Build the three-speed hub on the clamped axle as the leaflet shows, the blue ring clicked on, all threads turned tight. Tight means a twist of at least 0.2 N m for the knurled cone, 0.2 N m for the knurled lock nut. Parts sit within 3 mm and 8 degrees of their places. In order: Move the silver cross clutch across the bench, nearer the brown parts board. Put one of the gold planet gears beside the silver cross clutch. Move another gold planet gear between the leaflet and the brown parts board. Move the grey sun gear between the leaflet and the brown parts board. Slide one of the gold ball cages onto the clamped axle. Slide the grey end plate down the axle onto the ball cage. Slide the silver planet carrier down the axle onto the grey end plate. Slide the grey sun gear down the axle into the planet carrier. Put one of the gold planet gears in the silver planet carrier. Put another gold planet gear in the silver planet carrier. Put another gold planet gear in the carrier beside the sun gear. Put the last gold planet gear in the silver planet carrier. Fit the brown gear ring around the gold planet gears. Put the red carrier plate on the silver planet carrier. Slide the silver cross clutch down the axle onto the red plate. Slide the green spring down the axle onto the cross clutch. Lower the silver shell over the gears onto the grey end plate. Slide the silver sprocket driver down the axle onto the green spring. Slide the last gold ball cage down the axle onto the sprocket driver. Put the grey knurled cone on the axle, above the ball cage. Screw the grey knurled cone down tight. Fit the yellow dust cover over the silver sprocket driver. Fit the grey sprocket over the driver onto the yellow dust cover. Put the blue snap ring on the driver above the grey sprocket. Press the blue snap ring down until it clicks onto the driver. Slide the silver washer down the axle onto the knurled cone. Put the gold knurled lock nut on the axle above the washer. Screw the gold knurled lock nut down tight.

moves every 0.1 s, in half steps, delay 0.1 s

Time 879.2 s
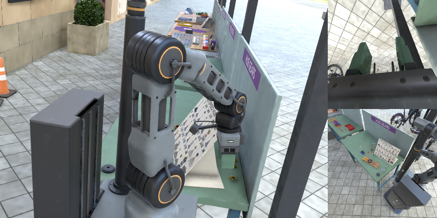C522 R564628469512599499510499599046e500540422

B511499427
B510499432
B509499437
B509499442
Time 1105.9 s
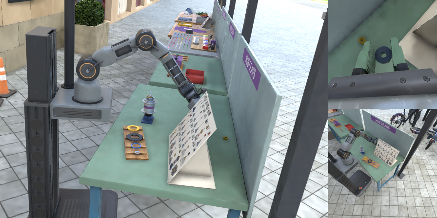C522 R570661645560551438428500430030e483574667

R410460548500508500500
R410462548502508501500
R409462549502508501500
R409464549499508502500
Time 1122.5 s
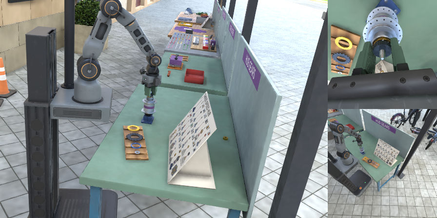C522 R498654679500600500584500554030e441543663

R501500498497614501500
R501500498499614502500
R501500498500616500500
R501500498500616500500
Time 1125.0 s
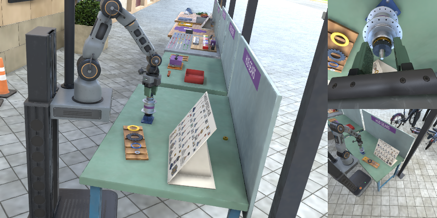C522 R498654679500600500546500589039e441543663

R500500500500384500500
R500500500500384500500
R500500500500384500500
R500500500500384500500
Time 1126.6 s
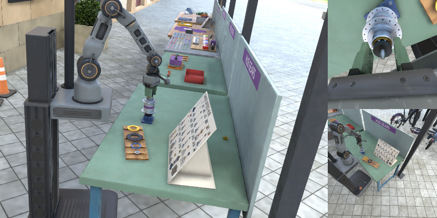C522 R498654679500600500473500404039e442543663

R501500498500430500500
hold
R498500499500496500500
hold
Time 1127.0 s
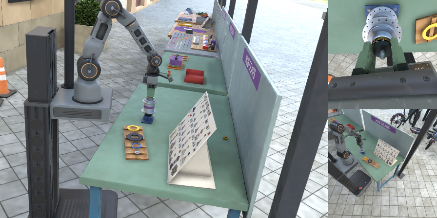C522 R499654679500600500504500400030e442543663

hold
hold
R498500499500546500500
R498500499500592500500
R500500500500616500500
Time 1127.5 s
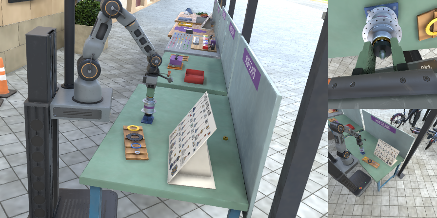C522 R499654679500600500473500404030e442543663

R500500500500616500500
R500500500498616499500
R500500500498616499500
R500500500500616500500
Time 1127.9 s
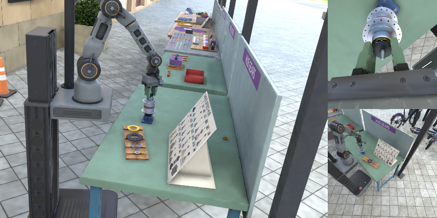C522 R498654679500600500410500456030e442543663

R500500500500616500500
R500500500500616500500
R500500500500616500500
R502500501500616500500
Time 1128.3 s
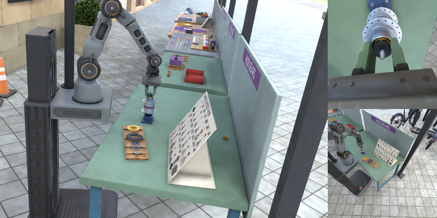C522 R498654679500600500407500537030e441543663

R502500501500616500500
R502500501500616500500
R502500501498616499500
R502500501498616499500
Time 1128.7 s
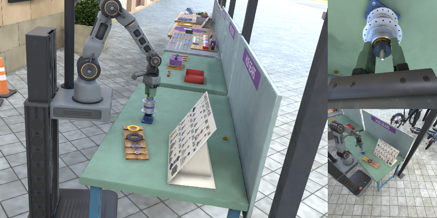C522 R498654679500600500465500594030e441543663

R503500499500616500500
R503500499500616500500
R503500499498616499500
R501500498497616501500
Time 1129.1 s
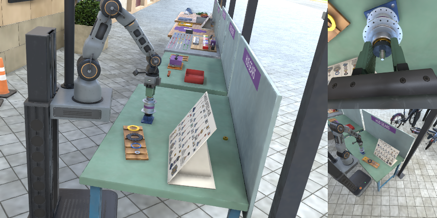C522 R498654679501600500546500589030e441543663

R501500498499616502500
R501500498499616502500
R501500498499616502500
R501500498499616502500
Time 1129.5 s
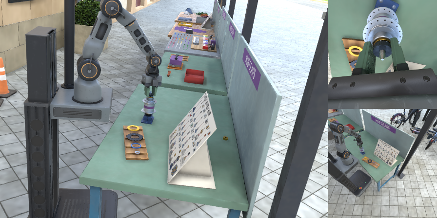C522 R498654679500600500597500526030e442543663

R501500498499616502500
R501500498499616502500
R501500498499616502500
R499500497499616502500
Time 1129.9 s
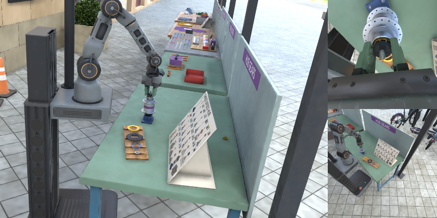C522 R498654679500600500584500445030e442543663

R499500497499608502510
R498500499499570502509
R498500499500530500500
hold
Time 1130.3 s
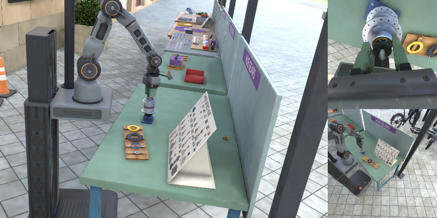C522 R498654679500600500545500411040e442543663

hold
R500500500499500502500
hold
hold
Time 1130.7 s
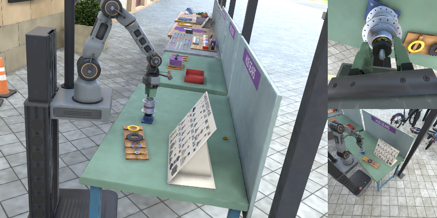C522 R498654679500600500544500410039e442543664

R500500500500454500500
R501500498500406500500
R500500500500384500500
R500500500502384501500
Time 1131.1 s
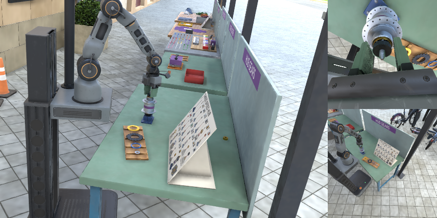C522 R498654679500600499584500445039e442543664

R500498500502384501500
R501500498500384500500
R500500500500384500500
R500500500500384500500
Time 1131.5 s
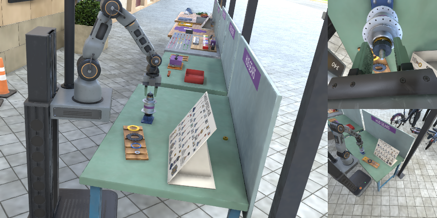C522 R498654679500600499597500525039e442543664

R500500500502384501500
R500500500502384501500
R500500500500386500500
R500500500500386500500
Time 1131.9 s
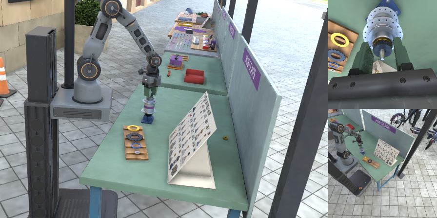C522 R498654679500600500547500589039e442543663

R500500500500384500500
R500500500500384500500
R500500500500384500500
R500500500500384500500
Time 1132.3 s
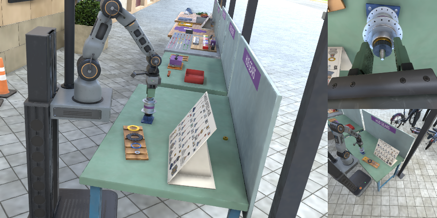C522 R498654679501600500466500594039e441543663

R500500500500384500500
R500500500500384500500
R500500500500384500500
R500500500500384500500
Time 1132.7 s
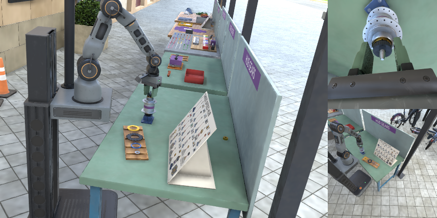C522 R498654679501600500407500537039e442543663

R500500500499384502500
R500498500499384502500
R500498500500384500500
R500500500502384501500
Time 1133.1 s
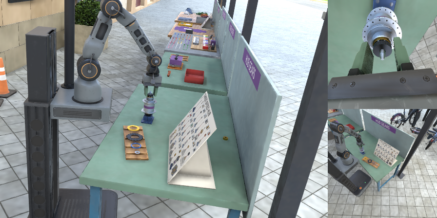C522 R498654679500600500410500456039e442543663

R500500500502384501500
R501500498500384500461
R501500498501384498500
R500500500500392500500
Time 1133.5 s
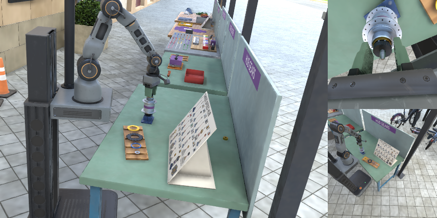C522 R498654679500600500472500404034e442543663

R500500500500430500500
hold
R500500500500496500500
hold
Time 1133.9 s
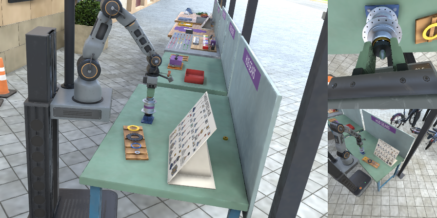C522 R499654679500600500503500400029e442543663

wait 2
R500500500500546500500
R500500500500592500500
R500500500500614500500
R500500500500616500500
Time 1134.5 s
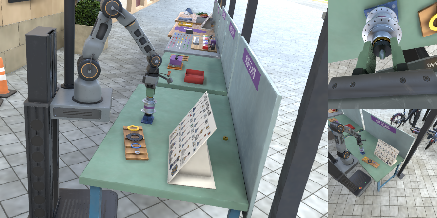C522 R499654679500600500462500407029e442543663

R500500500500616500500
R500500500500616500500
R500500500500616500500
R500500500500616500500
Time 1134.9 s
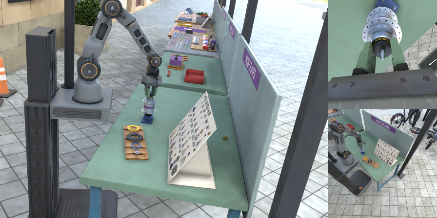C522 R498654679500600501406500466029e442543663

R500500500498616499500
R500500500498616499500
R500500500500616500500
R502500501500616500500
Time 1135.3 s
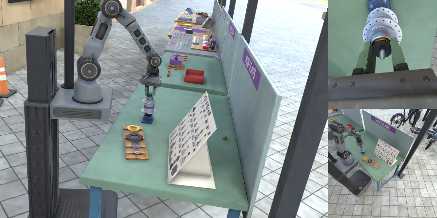C522 R498654679500600500412500547029e442543663

R502500501500616500500
R502500501500614500500
R502500501500614500500
R503500499500616500500
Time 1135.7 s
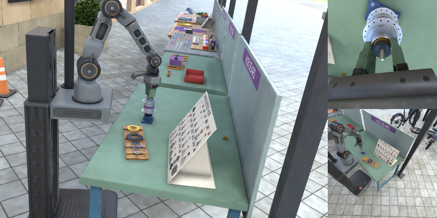C522 R498654679500600500475500597029e442543663

R503500499498616499500
R501500498498616499500
R501500498498616499500
R501500498498616499500
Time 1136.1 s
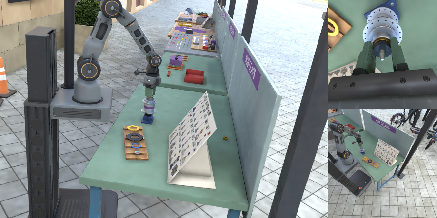C522 R498654679500600500555500584029e442543663

R501500498498616499500
R501500498500616500500
R501500498500616500500
R501500498500616500500
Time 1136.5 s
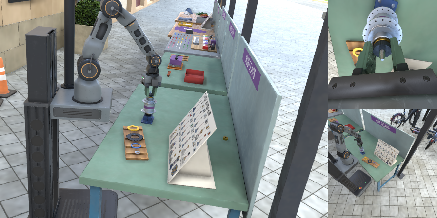C522 R498654679500600500599500516029e442543663

R501500498500616500500
R501500498499616502500
R501500498499616502500
R501500498500608500510
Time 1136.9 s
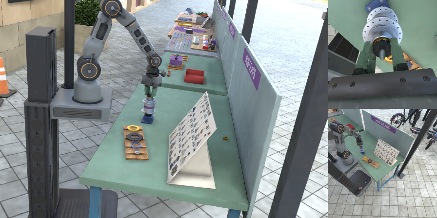C522 R498654679500600500578500437029e442543664

R498500499500572500509
R498500499500530500500
R498500499499506502500
hold
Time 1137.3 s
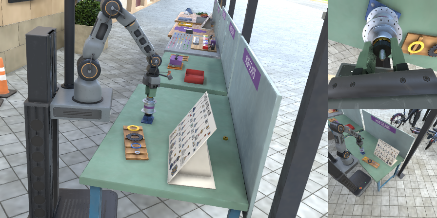C522 R498654679500600500545500411035e442543663

hold
hold
hold
R502500501500456500500
R502500501500412500500
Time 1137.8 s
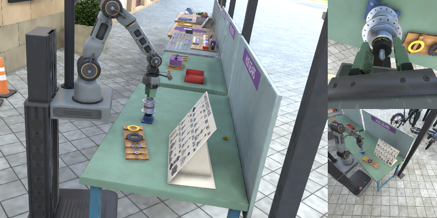C522 R498654679499600500547500412038e442543664

R500500500500392500500
R499500497500392500500
R501500498500390500500
R500500500502390501500
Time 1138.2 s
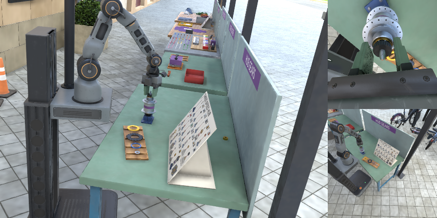C522 R498654679500600499595500469038e442543664

R500500500502390501500
R500500500500390500500
R500500500500390500500
R500500500500390500500
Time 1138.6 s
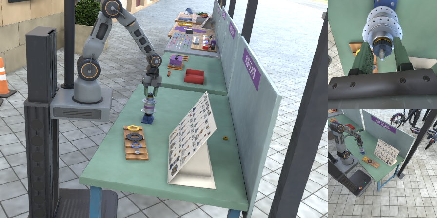C522 R499654679500600499589500546038e442543664

R500500500502392501500
R500500500502392501500
R500500500500390500500
R500500500500390500500
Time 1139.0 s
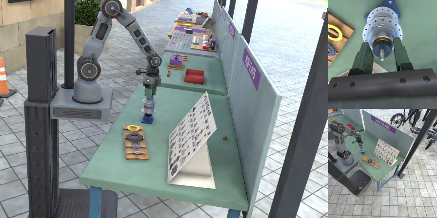C522 R499654679500600500530500595038e442543663

R500498500500390500500
R500500500500390500461
R500500500500390500500
R500500500500398500500
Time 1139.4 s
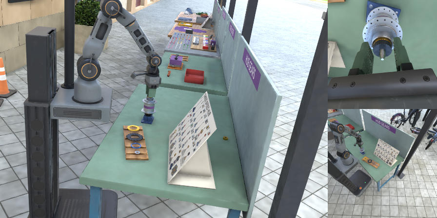C522 R498654679501600500453500588038e442543663

R500500500500436500500
R500500500500474500500
hold
hold
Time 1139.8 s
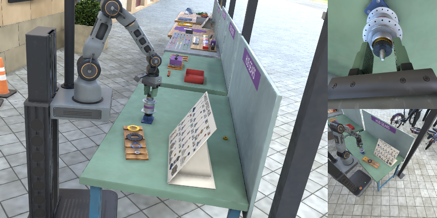C522 R498654679500600500423500563038e442543663

hold
hold
hold
R501500498500544500500
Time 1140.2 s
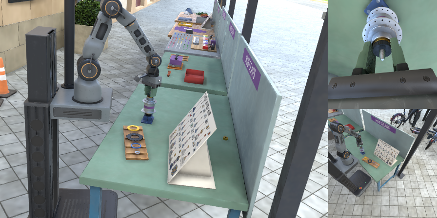C522 R498654679500600500423500563030e442543663

R501500498500588500500
R500500500500610500500
R500500500500610500500
R500500500500610500500
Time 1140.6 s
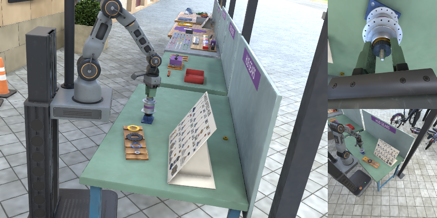C522 R498654679500600500472500596029e442543663

R500500500500610500500
R500500500500610500500
R500500500500610500500
R500500500500610500500
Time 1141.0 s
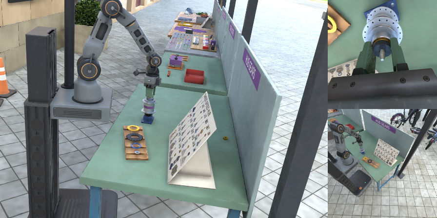C522 R498654679500600500549500587029e442543663

R500500500500610500500
R500500500500610500500
R500500500500610500500
R500500500499610502500
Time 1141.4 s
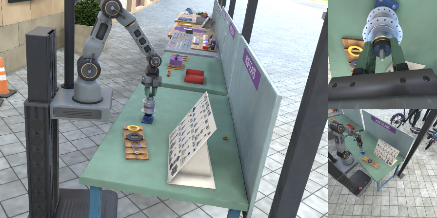C522 R498654679500600500596500527029e442543663

R500500500499602502500
R500500500500566500500
R500500500500526500500
R500500500500506500500
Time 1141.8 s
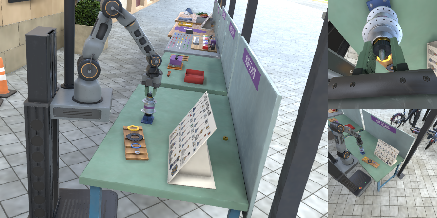C522 R498654679500600500595500470029e442543664

hold
R500500500500504500500
R500500500500520500500
R500500500500532500500
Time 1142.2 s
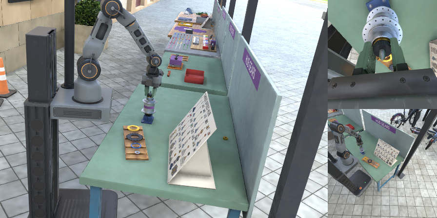C522 R498654679500600500594500465029e442543664

R500500500500526500500
hold
hold
R500500500500504500511
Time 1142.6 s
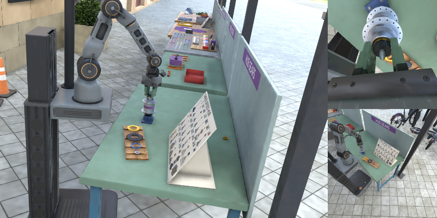C522 R498654679500600500590500455029e442543664

hold
hold
hold
R500500500500494500500
R500500500500458500500
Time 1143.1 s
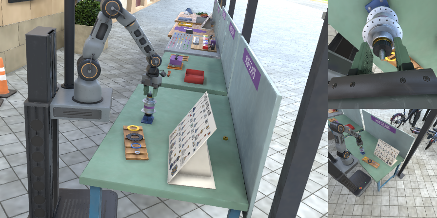C522 R498654679500600500589500455040e442543664

R500500500500420500500
R500500500500402500500
R500500500500398500500
R500498500500396500500
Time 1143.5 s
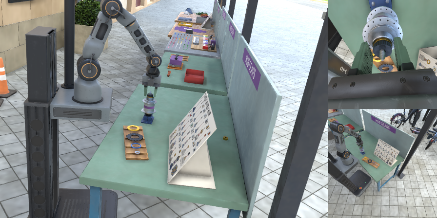C522 R498654679500600500600500509040e442543664

R500498500500396500500
R500500500500396500500
R501498498500402500500
R501482498500438500500
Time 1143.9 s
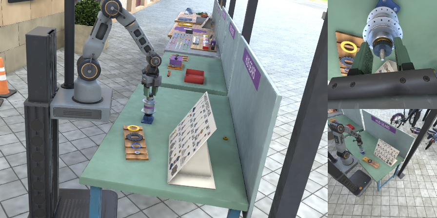C522 R498654679501600500567500574040e442543663

R499462497501476503530
R491450484504496508500
R482448466508500513500
R470464441514500522500
